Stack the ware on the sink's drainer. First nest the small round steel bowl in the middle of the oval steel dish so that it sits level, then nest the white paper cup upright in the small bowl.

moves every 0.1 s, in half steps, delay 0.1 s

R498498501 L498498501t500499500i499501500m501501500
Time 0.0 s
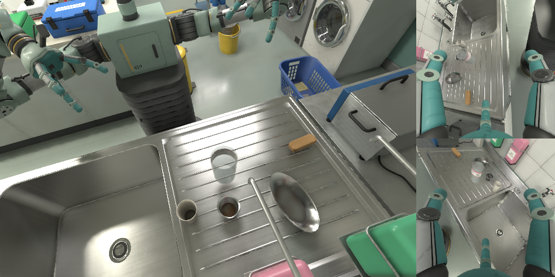C555 R405584353572555458443513419142t500418647i571541647m429541647e313600367 L522573401446567449435505576142t500582647i571459647m429459647e556591472

L494498490500498500500t500491500i492505500m508505500
L487502472498494499500t500488500i490506500m510506500
L476506442497488497500t500489500i490505500m510505500
L464512410495480497500t500492500i490505500m510505500
L456518385493472494500t500494500i490505500m510505500
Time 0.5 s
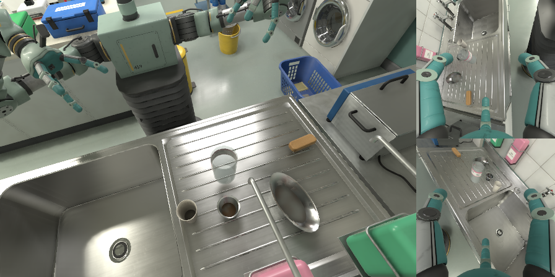C555 R405584353572555458443513419142t500418647i571541647m429541647e313600367 L521574398447567448433505574125t500570647i561465647m439465647e556591471

L450522369491466494500t500495500i492505500m508505500
L448526362491460494500t500495500i497502500m503502500
L446530360489458493500t500495500
L446532360490454491500i490506500m510506500
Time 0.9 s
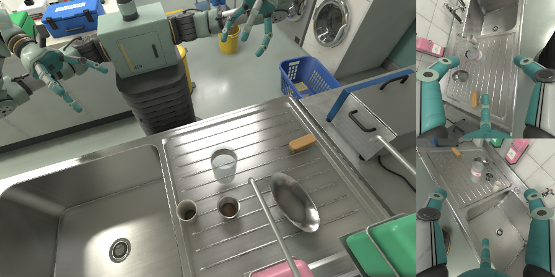C555 R405584353572555458443513419142t500418647i571541647m429541647e313600367 L515577380458567438423510563106t500563647i552470647m448470647e554590460

L446536360490452489500t500500499i499501500m501501500
L446538360491450487500t500498500i496503500m504503500
L448540360491450487500i504498500m496498500
L450542361491448485500t500498500
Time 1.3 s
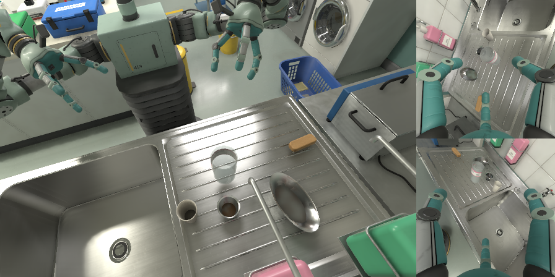C555 R405584353572555458443513419142t500418647i571541647m429541647e313600367 L508583358477566428411516543098t500560646i548472647m452472647e550589446

L452544361493448486500
L454548362493448486500
L456552362496448484500
L458556363498448485500e390476376
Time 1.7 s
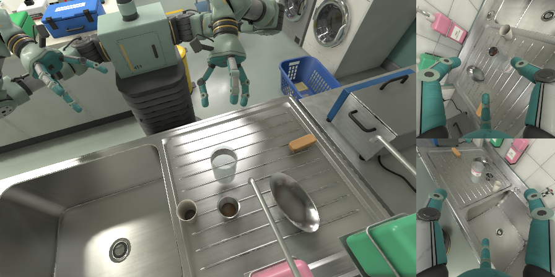C555 R405584353572555458443513419142t500418647i571541647m429541647e313600367 L502590337501564423404523518100t500558647i550471647m450471647e541585429

L460560363498448485500e376464382
L466564365500450485500e362458389
L471568366500450485500e348460395
L479572368502454486500e335476398
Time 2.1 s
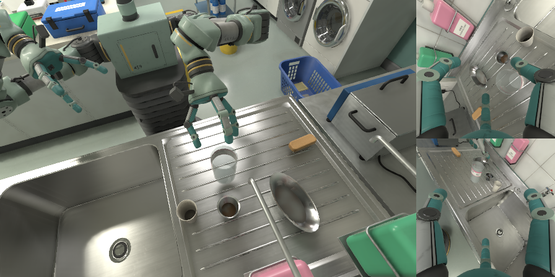C555 R405584353572555458443513419142t500418647i571541647m429541647e313600367 L496599316525563426405530493100t500558647i551471647m449471647e525581411

L486576372502456486500e322504399
L498578384501462488500e326530408
L506578398501466490500
L515574421500474494500
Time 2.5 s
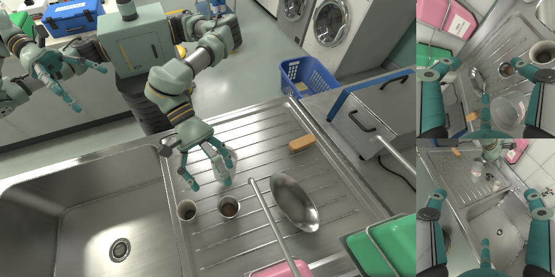C555 R405584353572555458443513419142t500418647i571541647m429541647e313600367 L494611296545562436411537473100t500558647i551471647m449471647e500578396

L521564445501482496500
L523550469
L518532486501494498500
hold
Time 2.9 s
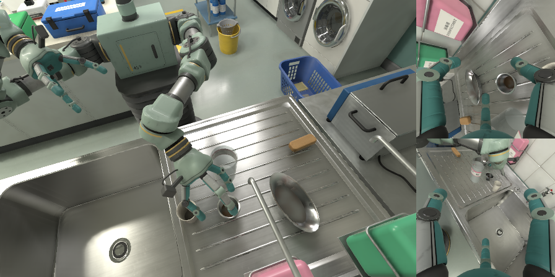C555 R405584353572555458443513419142t500418647i571541647m429541647e313600367 L496621285554561442416540463100t500558647i551471647m449471647e483588388

hold
hold
hold
hold
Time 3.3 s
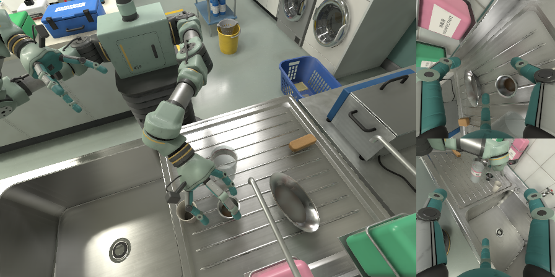C555 R405584353572555458443513419142t500418647i571541647m429541647e313600367 L497623284555560442417540462100t500558647i551471647m449471647e480591387

hold
hold
L504496509
L503494511
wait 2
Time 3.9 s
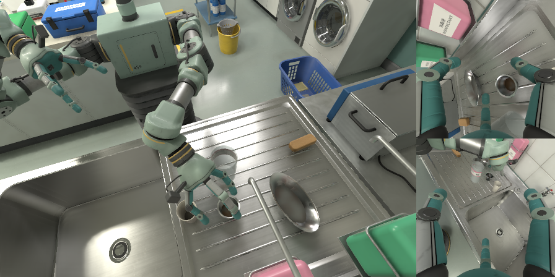C555 R405584353572555458443513419142t500418647i571541647m429541647e313600367 L497623284555560442417540462100t500558647i551471647m449471647e481590387

hold
hold
L509516504499496502500
L518536503501492502500
L527562507501488504500
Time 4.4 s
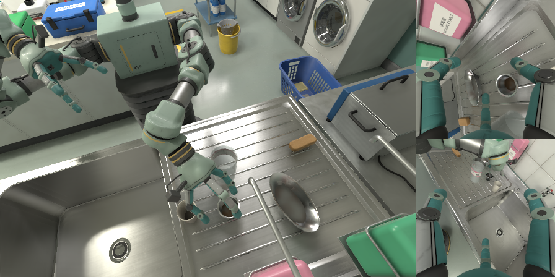C555 R405584353572555458443513419142t500418647i571541647m429541647e313600367 L498624284556560443417540461100t500558647i551471647m449471647e482590387

L532576513503486505500
L528578520503486505500
L525572523503486503500
L512558524501488502500
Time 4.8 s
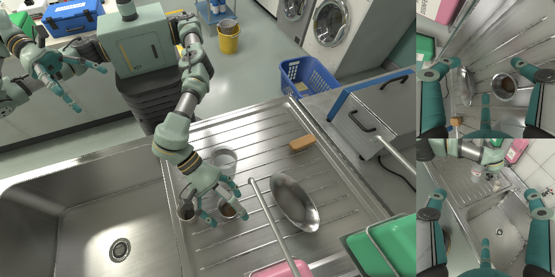C555 R405584353572555458443513419142t500418647i571541647m429541647e313600367 L502635285558562448419539456100t500558647i551471647m449471647e481596386

L505542520500490500500
L500524515
L499512510500496500500
L500504508
